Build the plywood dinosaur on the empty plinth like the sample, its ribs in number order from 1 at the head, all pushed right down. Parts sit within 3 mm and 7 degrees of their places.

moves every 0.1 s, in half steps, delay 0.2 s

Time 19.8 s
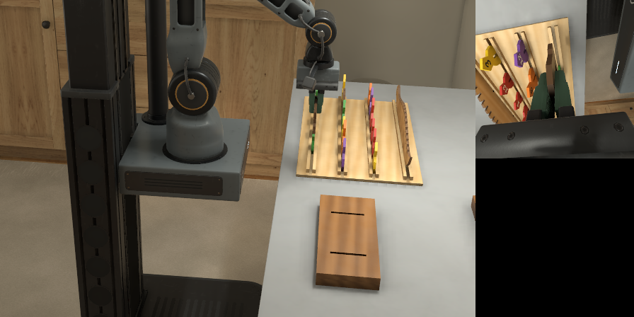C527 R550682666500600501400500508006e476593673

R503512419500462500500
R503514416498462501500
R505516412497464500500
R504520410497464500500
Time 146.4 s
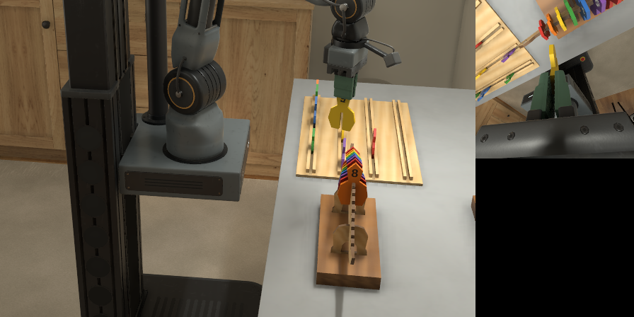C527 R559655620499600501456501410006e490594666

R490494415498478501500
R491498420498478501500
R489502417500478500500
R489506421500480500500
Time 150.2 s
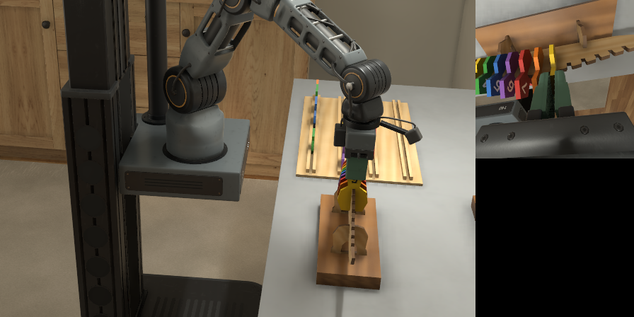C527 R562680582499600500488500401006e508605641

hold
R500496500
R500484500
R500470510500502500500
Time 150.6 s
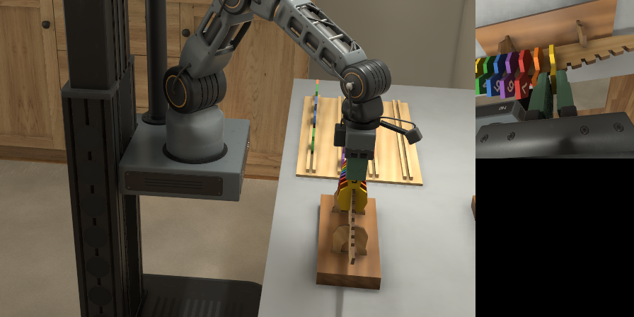C527 R562680582499600500488500401009e508605641

R499458536500510500500
R498462566500518500500
R499486590500524500500
R498508603500528500517
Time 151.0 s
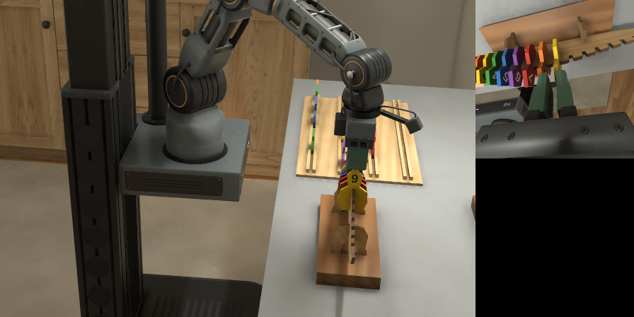C527 R562674585499600500484500401009e506603644

R499516610500530500500
R497516611500530500500
R498518608503528500500
R498518608503530500500
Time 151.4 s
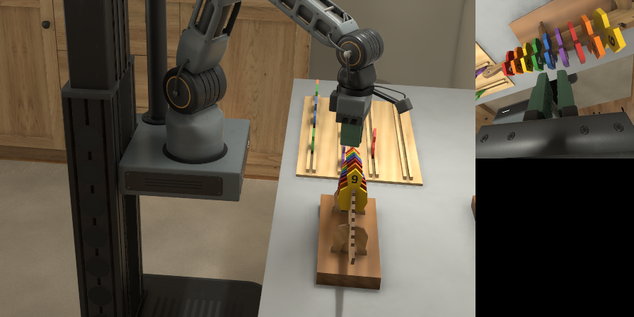C527 R561673606499600499465499406015e499597657

R499520610500530500500
R499520610500530500500
R499520610502530499500
R499518610502530499500
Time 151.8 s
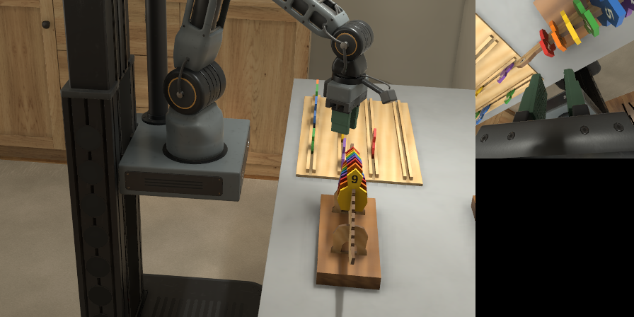C527 R561677633499600499443499418026e491594667

R499518610503528500500
R500520612503530500500
R499520610503530500500
R497518611502530499500
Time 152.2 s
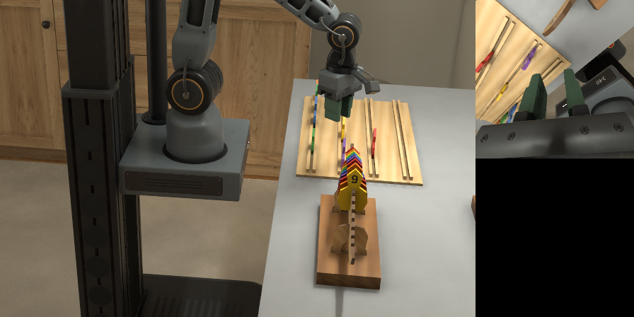C527 R561681656499600499426499433026e487593671

R499518610502530499500
R500520612503530500500
R500520612501530502500
R499518610500528500500
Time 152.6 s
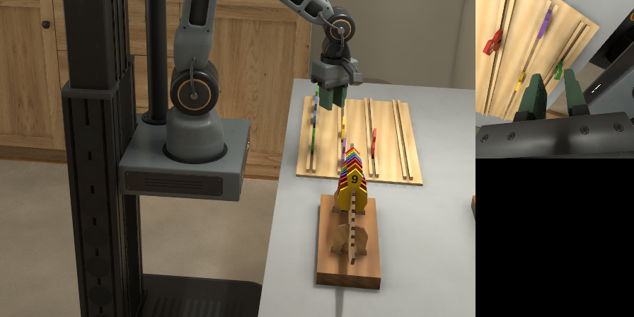C527 R560684680500600500413500451026e488593673

R499518610502528499500
R500520612503530500500
R500520612503530500500
R500520612502530499500
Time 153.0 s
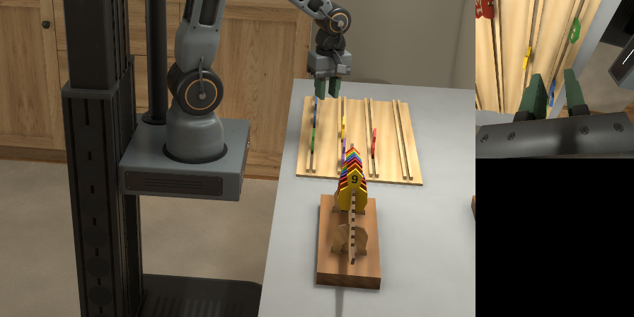C527 R560687701500600499405499469026e492594677

R500518612502530499500
R500518612501530502500
R498518608501528502500
R498518596502526499500
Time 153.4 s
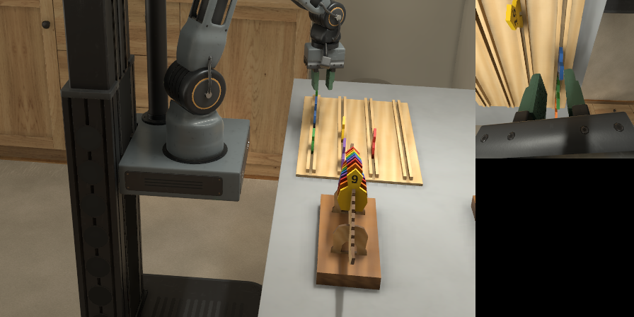C527 R560691724500600500400500491026e500597686

R500514572502520499500
R502510543503512500500
R501506519
hold
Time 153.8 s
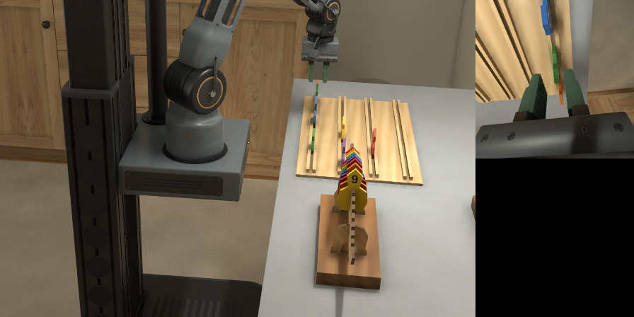C527 R559694744500600499400500510026e506601696

hold
R502510499500500500489
R502518499
R503528500
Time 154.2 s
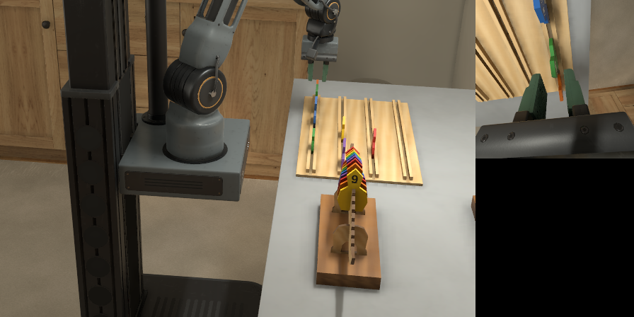C527 R559695747500600500401500512026e507602697

R502534499
R502532499
R500524500
hold
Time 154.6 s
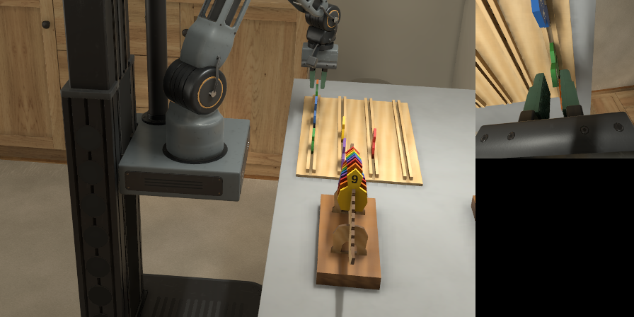C527 R560701746499600500401499512015e509604699

R500506500
hold
R500502500500500500485
hold
hold
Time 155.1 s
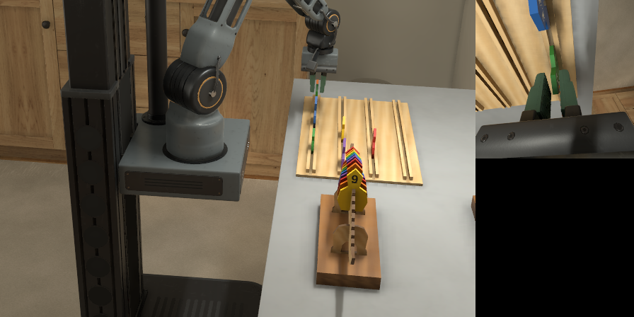C527 R560703746500600500401499512015e510604700

hold
hold
hold
R500494500
R499476498
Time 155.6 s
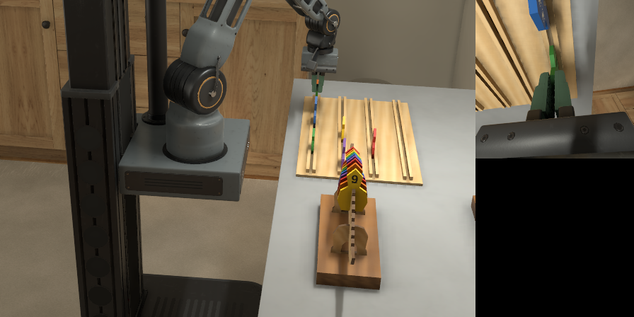C527 R560703746500600500401499512006e510604700

R499450498
R500420500
R501402494500498500500
R498398484500496500500
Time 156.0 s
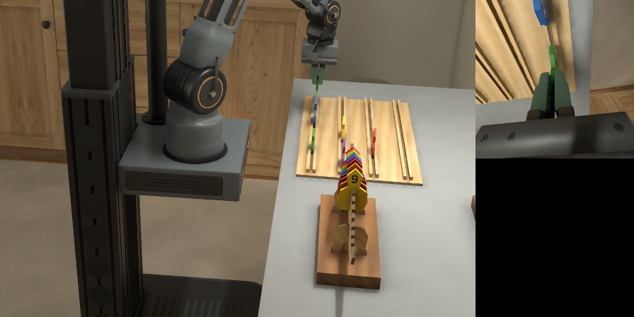C527 R560695746500600500401500512006e507602698

R496420458500490500500
R498450422498480501500
R497476398498472501500
R497486391499470498500
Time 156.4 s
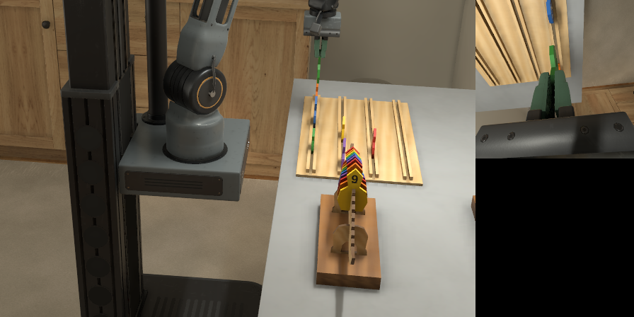C527 R559675740500600501400500506006e500597690

R497488388499470498500
R497488388498472501500
R497486388498470501500
R496486389500470500500
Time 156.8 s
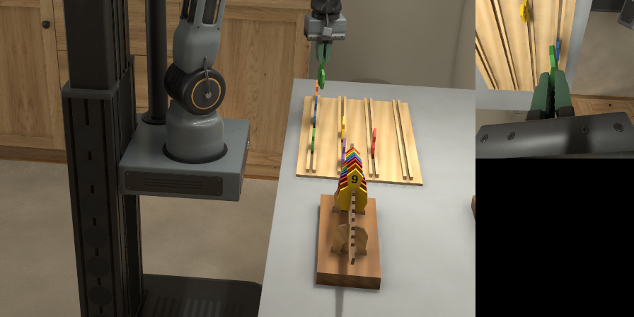C527 R558671717500600501401500484006e490594679

R497488391499472498500
R498488390497472500500
R497488388497470500500
R497486388498470501500
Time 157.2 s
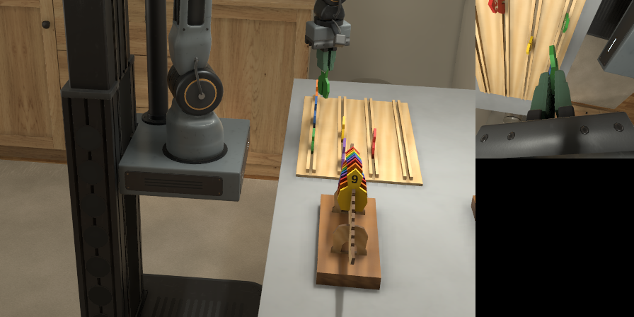C527 R557667693500600501407500464006e480593673

R497486388498470501500
R497488388497470500500
R496488386497470500500
R496488389498472501500
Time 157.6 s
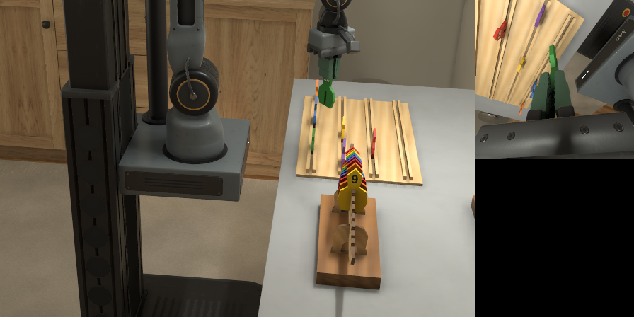C527 R557664669500600501417500444006e475593672

R497486388498470501500
R499488387497470500500
R499488390499472498500
R497488388500470500500
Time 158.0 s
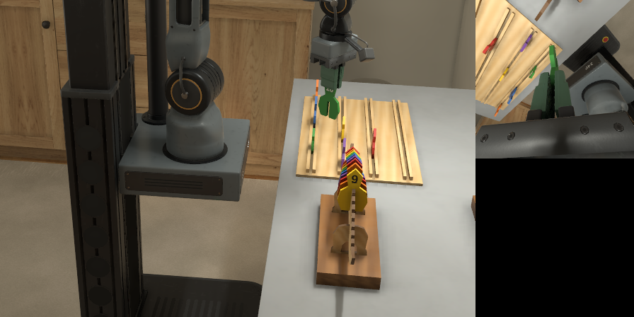C527 R555660642499600500434500425006e479593673

R497488388498470501500
R497488388497474500500
R499488390497474500500
R498488392498472501500
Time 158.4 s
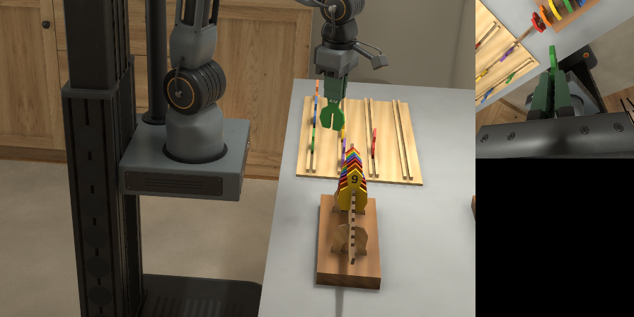C527 R554656619500600501451500413006e487593667

R499492397498470501500
R498494405500472500500
R498498405499474498500
R498504400497476500500
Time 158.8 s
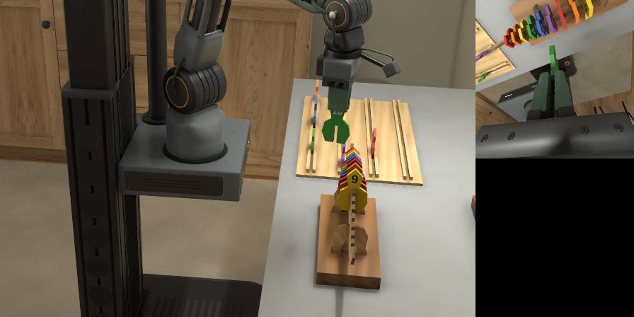C527 R554653600499600501468500405006e493595660

R498508410498478501500
R499510434500484500500
R500510463499490498500
hold
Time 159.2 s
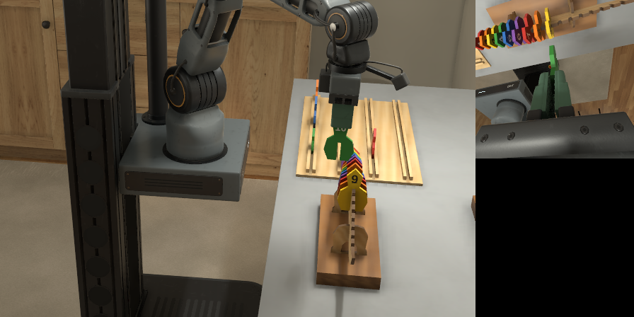C527 R553654580499600501485500401006e500600647

R500504497
hold
hold
R510512500
R522524499
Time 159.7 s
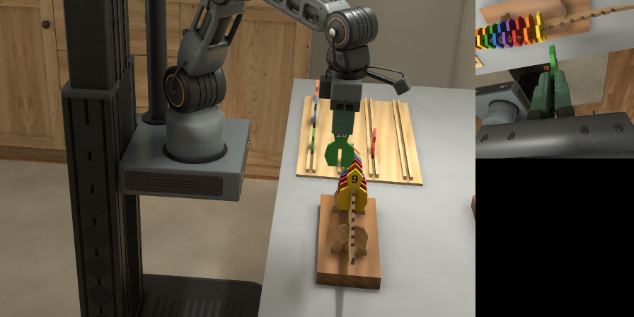C527 R553654577500600500487500401006e501601644

R532540496501498502500
R538552494
R529554496
R516548498
